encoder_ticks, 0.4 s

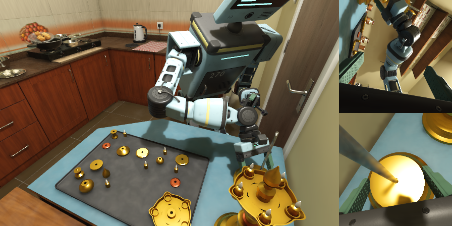R joints 100 43 -84 105 -143 71 74, 622 -208 58, 63 -3 -77, -7 -100 -1, 94. L joints 9 10 -31 130 -102 25 -154, 348 -37 122, 53 -82 21, 2 26 96, 110. Torso joints 380. Base. Camera 858 -633 578, -77 31 -56, 38 93 -1
3184,2536,1087,3241,422,2861,2887,94,2152,2158,1693,3527,882,2332,294,110,380,0,0,2048

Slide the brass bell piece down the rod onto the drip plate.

3185,2535,1089,3241,422,2865,2889,108,2152,2158,1693,3527,882,2332,293,110,380,0,0,2048
